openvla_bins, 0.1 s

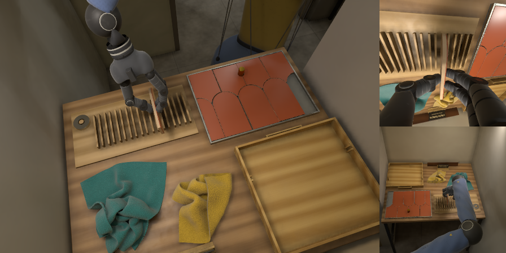R -108 -62 703, 31 67 68, 93 -34 -9, 3, tips 0 -13 176, 15 12 178, -15 13 177. Base. Camera 711, -3 -43 -90

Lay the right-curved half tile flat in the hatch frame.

147 124 129 130 131 125 0 128 128 128 128 128 128 128 128 128 128 128 128
